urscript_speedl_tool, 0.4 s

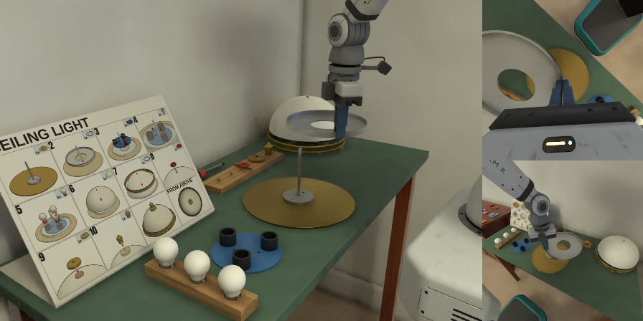R 223 308 960, -1 100 1, 14 1 -99, 2. Base. Camera 497, 0 37 93, 100 1 0

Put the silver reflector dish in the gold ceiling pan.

speedl(in_tool([-0.134, 0.135, -0.041, 0.02, 0.00, -0.43]), a=5)
rq_move(255)
set_base([0.000, 0.000, 0.000])
